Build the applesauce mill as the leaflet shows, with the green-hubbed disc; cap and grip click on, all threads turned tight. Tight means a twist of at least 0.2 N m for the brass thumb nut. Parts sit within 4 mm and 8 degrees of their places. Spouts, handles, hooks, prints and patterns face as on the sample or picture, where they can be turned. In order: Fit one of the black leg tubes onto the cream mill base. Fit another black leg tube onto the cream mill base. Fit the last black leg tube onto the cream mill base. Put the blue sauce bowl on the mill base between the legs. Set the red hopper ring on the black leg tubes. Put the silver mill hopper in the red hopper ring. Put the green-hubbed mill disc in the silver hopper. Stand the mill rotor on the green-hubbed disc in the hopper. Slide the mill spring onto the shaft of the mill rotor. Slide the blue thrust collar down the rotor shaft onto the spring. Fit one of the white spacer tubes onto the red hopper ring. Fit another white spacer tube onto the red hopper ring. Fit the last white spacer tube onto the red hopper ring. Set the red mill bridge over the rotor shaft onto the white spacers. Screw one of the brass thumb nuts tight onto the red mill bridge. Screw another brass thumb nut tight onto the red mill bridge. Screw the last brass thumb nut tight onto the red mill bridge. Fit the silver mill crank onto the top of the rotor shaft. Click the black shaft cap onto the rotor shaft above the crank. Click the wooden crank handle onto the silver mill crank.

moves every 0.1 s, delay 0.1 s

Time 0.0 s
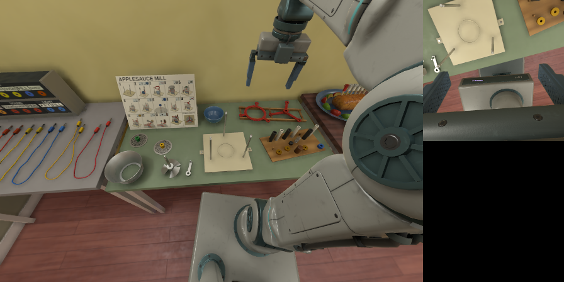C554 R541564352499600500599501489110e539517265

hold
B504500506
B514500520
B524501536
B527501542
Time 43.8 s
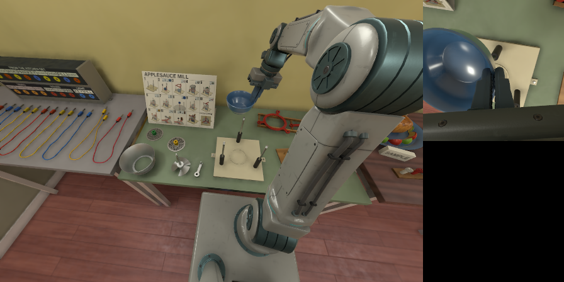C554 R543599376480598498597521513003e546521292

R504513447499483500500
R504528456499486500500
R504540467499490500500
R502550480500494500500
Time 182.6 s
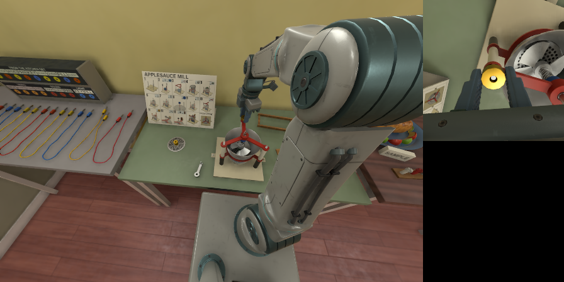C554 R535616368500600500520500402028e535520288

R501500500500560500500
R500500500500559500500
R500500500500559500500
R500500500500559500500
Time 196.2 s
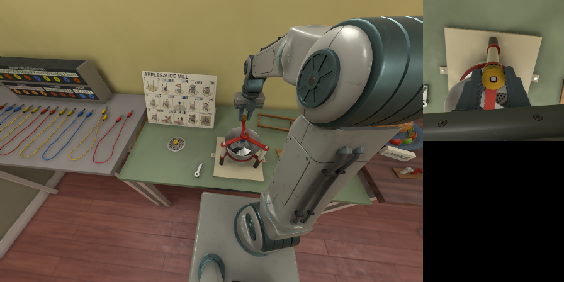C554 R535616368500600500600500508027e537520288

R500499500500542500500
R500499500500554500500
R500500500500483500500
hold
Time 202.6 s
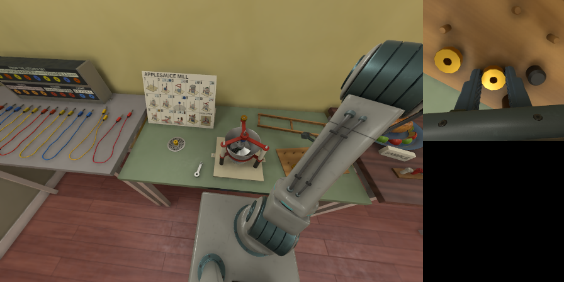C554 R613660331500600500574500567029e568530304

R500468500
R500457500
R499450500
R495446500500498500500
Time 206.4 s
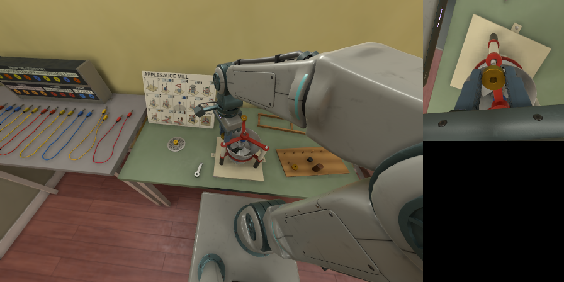C554 R510607333500600500462500592029e539517255

R501515500
R500511500
R500509500
R500507500
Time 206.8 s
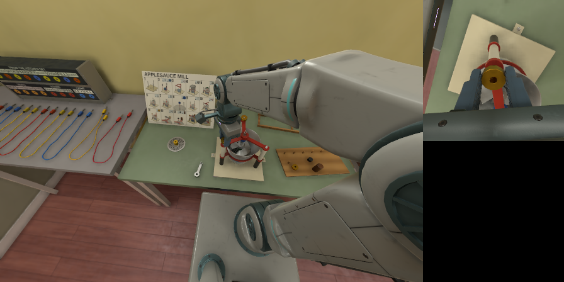C554 R510613333500600500462500592029e539517258

R500506500500504500500
R500504500500523500500
R500502500500544500500
R501500500500556500500
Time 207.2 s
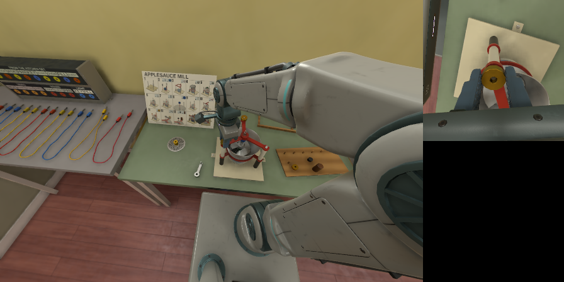C554 R510615333500600500491500600029e538517259

R501500500500558500500
R501500500500558500500
R501500500500559500500
R501500500500559500500
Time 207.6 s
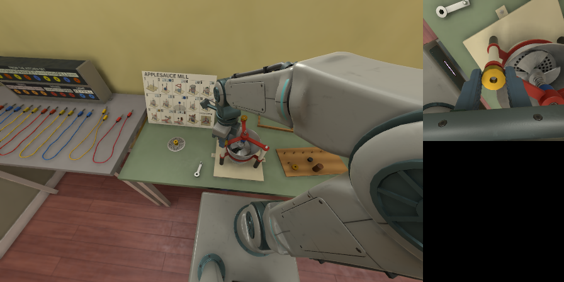C554 R510615333500600499567501574029e537517259

R501500500500559500500
R501500500501558500500
R501500500501558500500
R501500500500559500500
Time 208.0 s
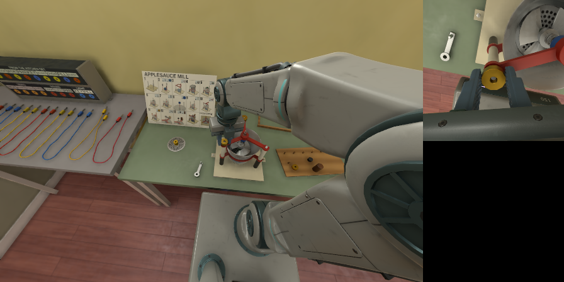C554 R510615334500600500599501511029e536517259

R500500500500559500500
R500500500500559499500
R500500500500558500500
R500500500500558500500
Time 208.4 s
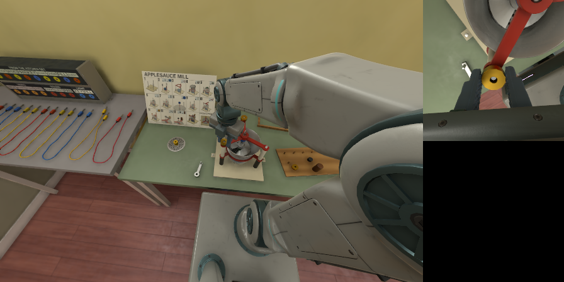C554 R510615334500600499575500434029e535517259

R500500500500558500500
R500500500500559500500
R500500500500559499500
R500500500501559499500
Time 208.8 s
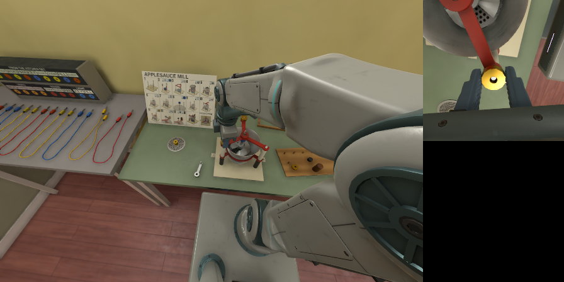C554 R511615333499600499503499400029e534517258

R500500500501558500500
R500500500501558500500
R500500500501555500500
R500500500500536500500
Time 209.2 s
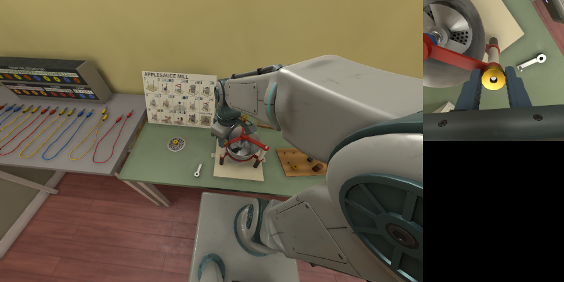C554 R511615333500600499429499429029e532517258

hold
hold
hold
R500500500500501500510
R500500500500501500508
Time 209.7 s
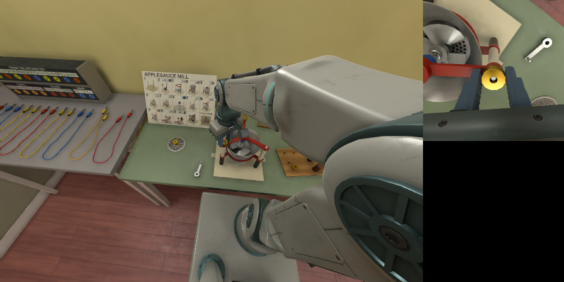C554 R511615333499600499416499446029e531517257

hold
hold
R500500500500487500500
R500500500500466500500
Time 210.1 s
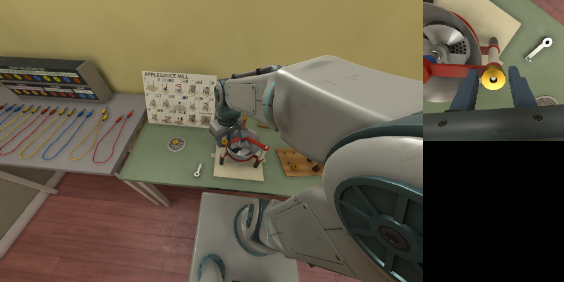C554 R510615333499600499415499447037e531517257

R501500500500449500500
R501500500500443500500
R500500500500442500500
R500500500500442500500
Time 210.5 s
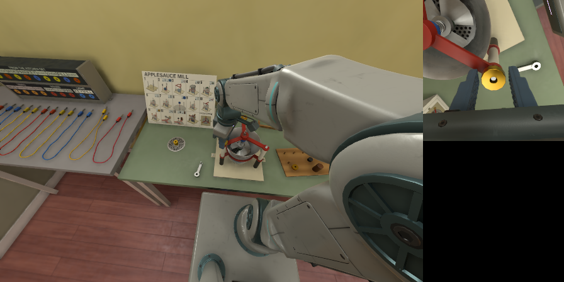C554 R511615333500600500470500405037e533517258

R500500500500441500500
R500500500499441500500
R500500500499442500500
R500500501500442500500
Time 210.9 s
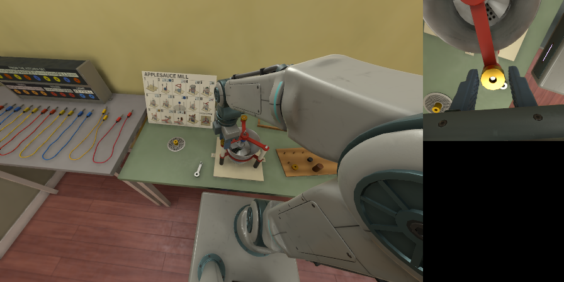C554 R510616333500600499550500413037e535517259

R501500500500442500500
R500500500500442500500
R500500500499442500500
R500500500500442500500
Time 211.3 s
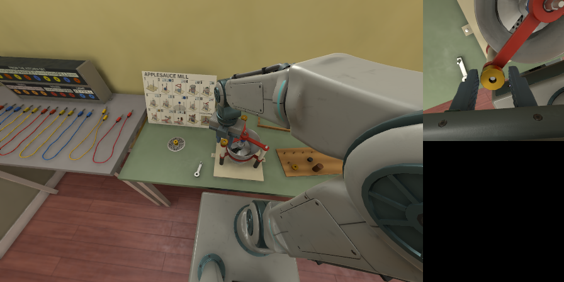C554 R511616333500600500595500467037e536517259

R500500500500442500500
R500500500500442500500
R500500500499442500500
R500500500499442500500
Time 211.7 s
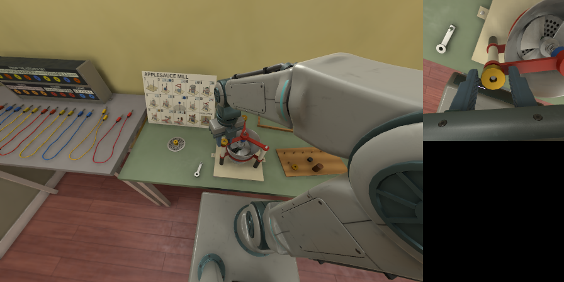C554 R510616333500600500583500556037e537517260

R501500500500441500500
R501500500500441500500
R500500500500442500500
R500500500500442500500
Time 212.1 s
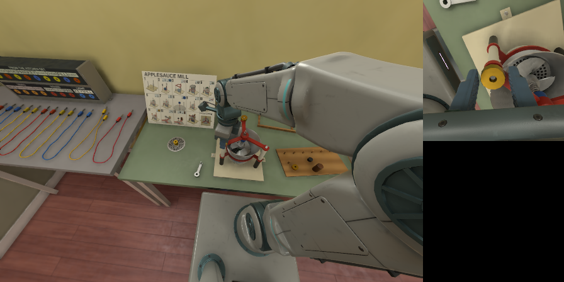C554 R511616333500600499515501599037e538517260

R500500500500442500500
R500499499500442500500
R500500500500442500500
R500500500500442500500
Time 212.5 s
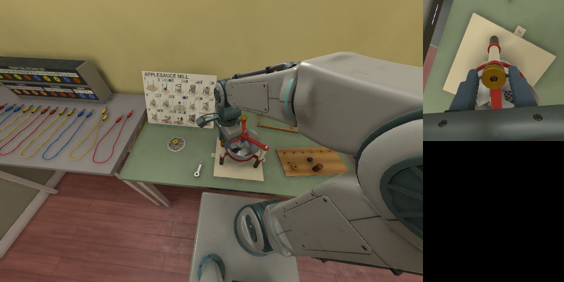C554 R511616333500600500447500585037e539517260

R500500500499442500500
R500500500499442500500
R500500500500454500500
R500500500500475500500
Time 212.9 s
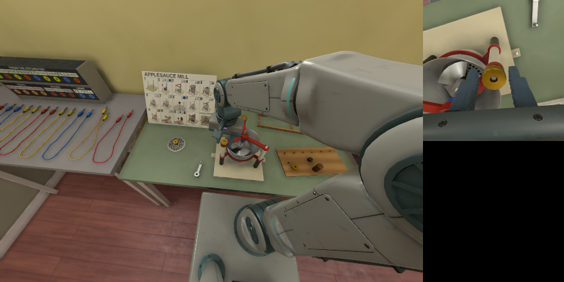C554 R511616333500600499401500510037e540517261

hold
hold
R500500500500501501478
hold
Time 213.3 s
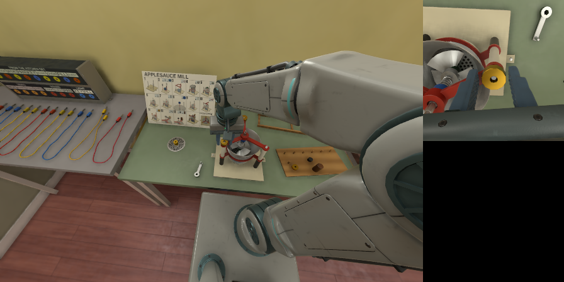C554 R511616333500600499400500497037e540517261

hold
hold
R501500500500512500500
R501500500500534500500
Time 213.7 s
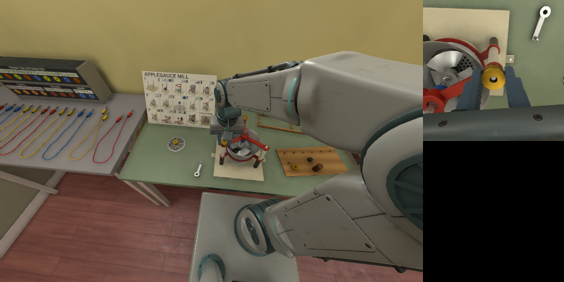C554 R510616333499600499400499498027e540517261

R501500500500552499500
R501500500500559499500
R501500500500559499500
R501500500500559499500
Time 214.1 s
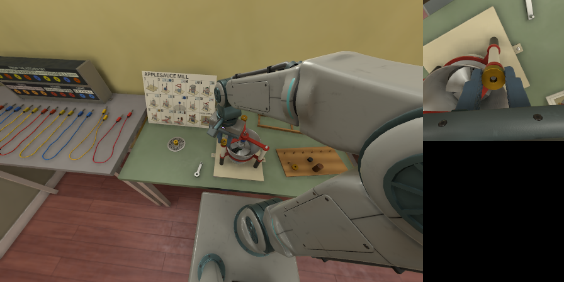C554 R510616333499600499423500564027e539517260

R501500500500559499500
R501500500500559499500
R501500500500559499500
R501500500500559499500
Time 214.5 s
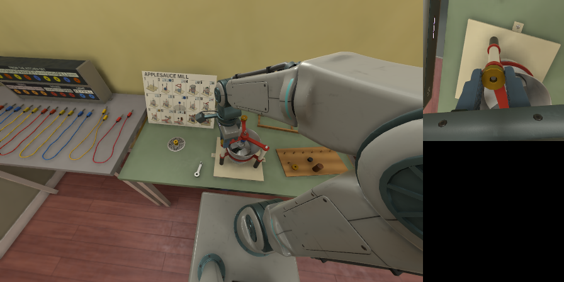C554 R510616333499600499496500600027e539517260

R501500500500559499500
R501500500500560499500
R501500500500560499500
R501500500500559499500
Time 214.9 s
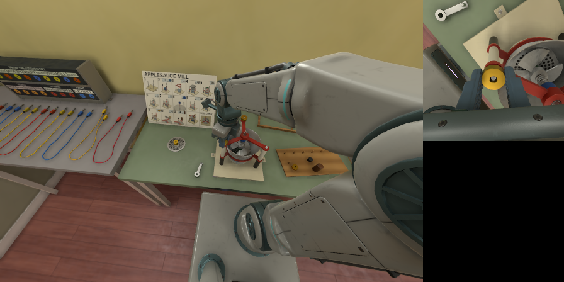C554 R510616333499600500564501577027e538517260

R501500500500559500500
R501500500500559500500
R501500500500559499500
R501500500500559499500
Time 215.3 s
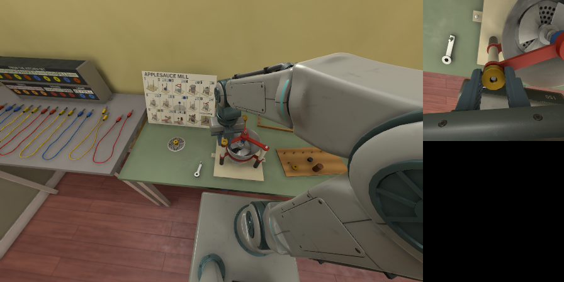C554 R511616333499600500600501504027e537517259

R501500500500559499500
R501500500500559499500
R501500500500559499500
R501500500500560499500
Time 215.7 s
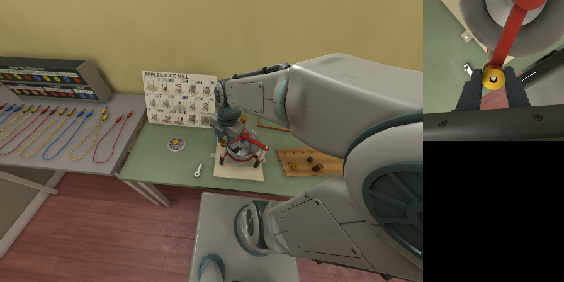C554 R510616333499600500571500429027e536517259

R501500500500559499500
R501500500500559499500
R501500500500559499500
R501500500500559499500e493501498
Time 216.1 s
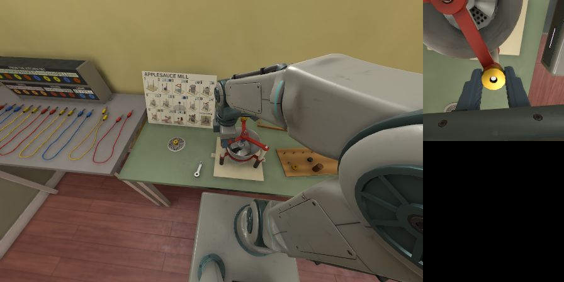C554 R511616333499600500485499401027e534517259

R501500500500559500500
R501500500500560500500
R501500500500547499500
R501500500500525499500
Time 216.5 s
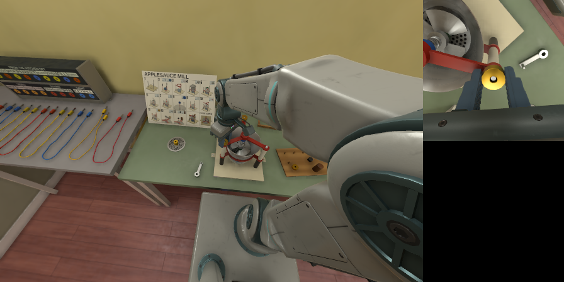C554 R511616333499600499417499444027e532517258

hold
hold
hold
R501500500500500500510
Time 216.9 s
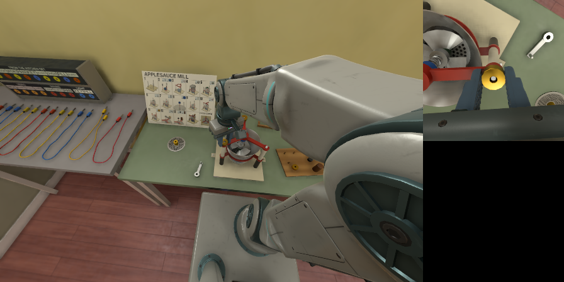C554 R511616333499600499411499455027e532517258

hold
hold
hold
R499500500500488500500
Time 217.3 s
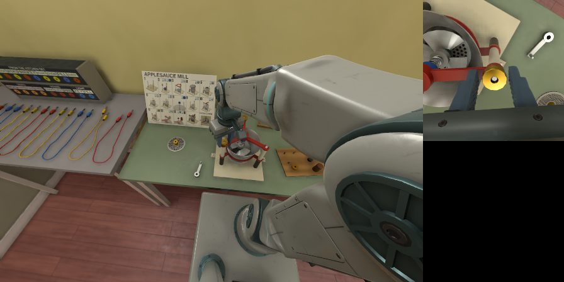C554 R511616333499600499410499455037e532517258

R500500500500467500500
R500500500500451500500
R500500500500445500500
R500500500500445500500
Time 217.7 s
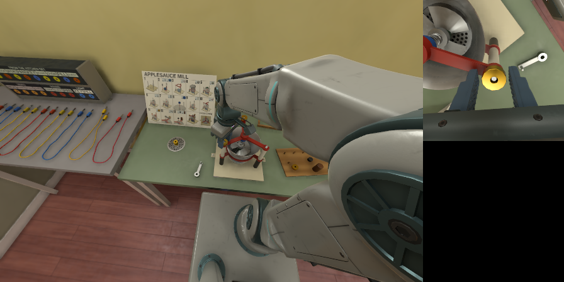C554 R511616333500600499442499419037e533517258

R500500500500445500500
R500500500500445500500
R500500500500445500500
R500500500499445500500
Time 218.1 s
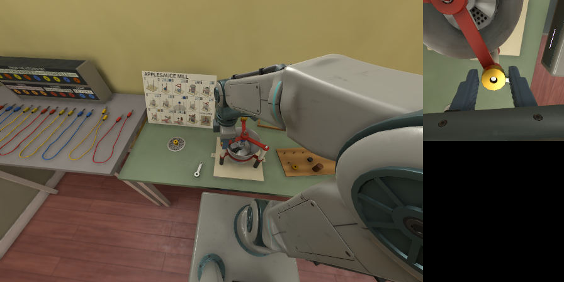C554 R510616333500600500525500403037e535517258

R500500500499445500500
R500500500500444500500
R501500500500445500500
R501499499500445500500
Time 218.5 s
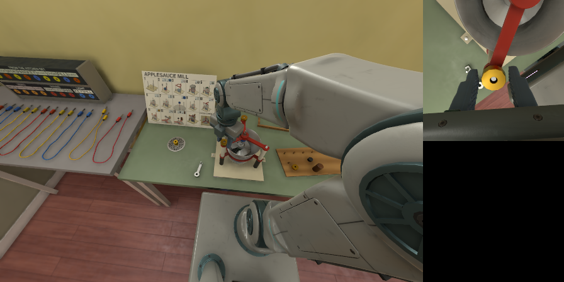C554 R510616333500600500581500441037e535517259

R500500500499445500500
R500500500499445500500
R500500500500445500500
R500500500500444500500
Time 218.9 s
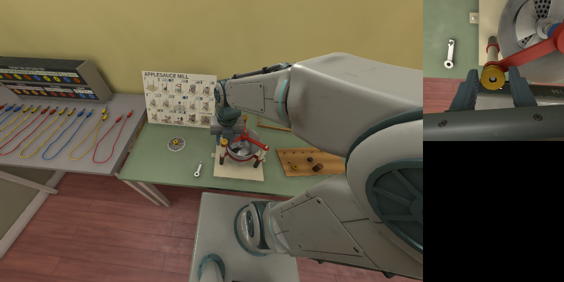C554 R511616333500600499597500524037e537517259

R500500500500444500500
R500500501499445500500
R500500500500445500500
R500500499500445500500
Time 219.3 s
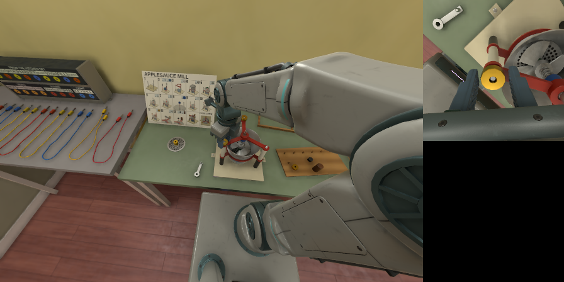C554 R511616333500600499552501585037e538517260

R500500499500445500500
R500500500499445500500
R500500501500445500500
R500500500500445500500
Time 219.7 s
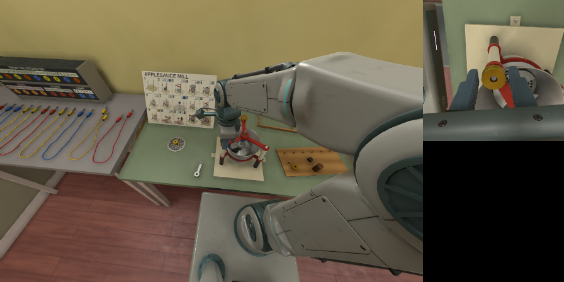C554 R510616333500600499487501599037e539517260

R501499500500445500500
R501499500500445500500
R500500500500444500500
R500500500500444500500
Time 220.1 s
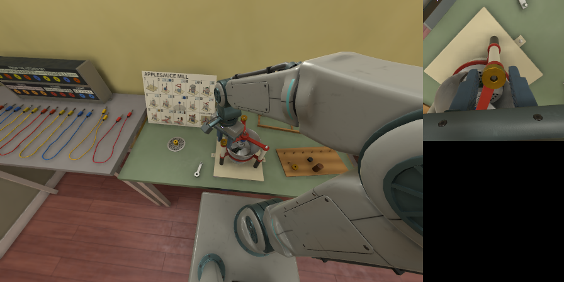C554 R511616333500600500421500562037e539517260

R500500500499445500500
R500500500499457500500
R500500500500477500500
hold
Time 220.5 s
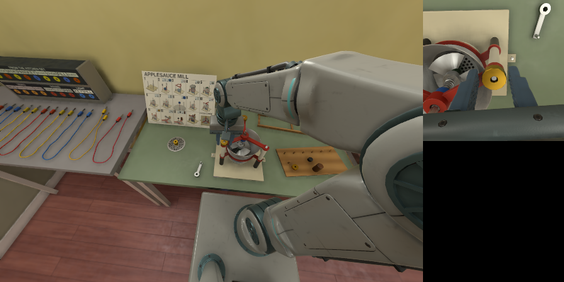C554 R511616333500600499400500499037e540517261

hold
R500500500500500500478
hold
hold
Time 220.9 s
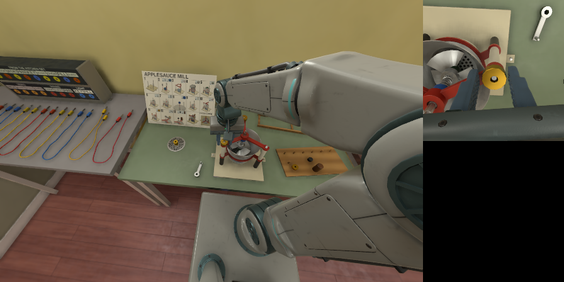C554 R511616333500600500400500496029e540517261

hold
R501500500500513500500
R501500500500535500500
R501500500500552500500
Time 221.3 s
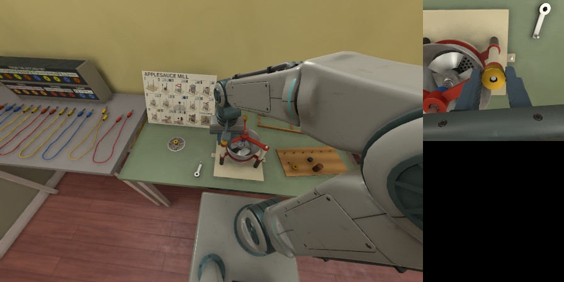C554 R511616333500600500400500508029e540517261

R501500500500559500500
R501500500500559500500
R501500500500559500500
R501500500500559500500
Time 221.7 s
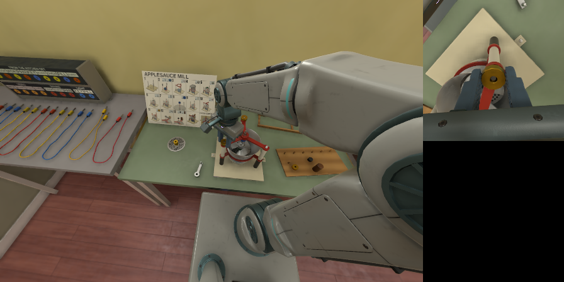C554 R511616333500600499438500578029e540517261

R501500500501560500500
R501500500501559500500
R501500500500559500500
R501500500500559500500
